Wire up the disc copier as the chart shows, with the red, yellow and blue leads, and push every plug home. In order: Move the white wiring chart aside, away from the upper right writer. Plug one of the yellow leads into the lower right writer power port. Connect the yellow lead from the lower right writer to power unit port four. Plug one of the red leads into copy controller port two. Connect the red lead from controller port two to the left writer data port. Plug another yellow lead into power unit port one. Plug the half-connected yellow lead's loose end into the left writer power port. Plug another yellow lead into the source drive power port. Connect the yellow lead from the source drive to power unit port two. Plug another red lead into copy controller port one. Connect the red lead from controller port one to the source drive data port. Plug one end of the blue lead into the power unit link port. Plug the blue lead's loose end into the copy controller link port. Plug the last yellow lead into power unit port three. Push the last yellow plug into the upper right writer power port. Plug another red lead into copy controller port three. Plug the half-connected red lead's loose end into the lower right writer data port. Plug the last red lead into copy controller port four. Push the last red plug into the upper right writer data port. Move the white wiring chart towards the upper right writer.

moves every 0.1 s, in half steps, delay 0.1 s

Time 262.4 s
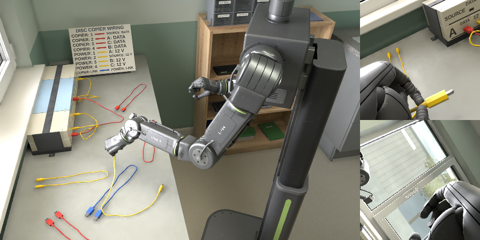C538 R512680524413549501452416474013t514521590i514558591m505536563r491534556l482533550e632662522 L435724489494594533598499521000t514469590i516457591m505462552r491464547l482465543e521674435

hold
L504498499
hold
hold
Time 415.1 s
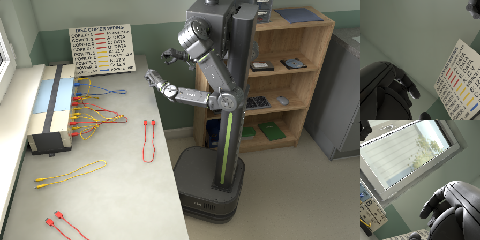C538 R479712659413549502452416475013t514521590i514557591m506537562r491534555l482532551e598694654 L460712609432549554521584450013t514478591i514443591m505463562r491466556l482467550e556694537

E660500
E647500
E628500
E603500
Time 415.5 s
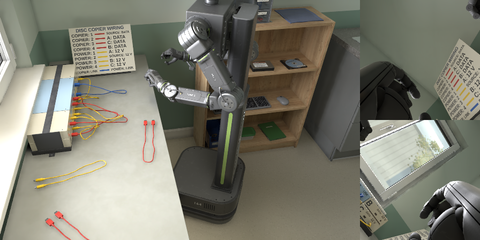C538 R479712659413549502452416475013t514521590i514557591m506537562r491534555l482532551e598694654 L460712609432549554521584450013t514478591i514443591m505463562r491466556l482467550e556694537

E575500
E545500
hold
hold
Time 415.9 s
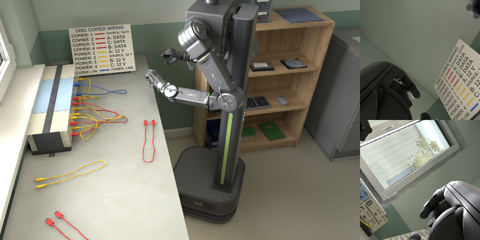C538 R479712659413549502452416475013t514521590i514557591m506537562r491534555l482532551e598694654 L460712609432549554521584450013t514478591i514443591m505463562r491466556l482467550e556694537

hold
hold
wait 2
L498500499
L486502493498496499500
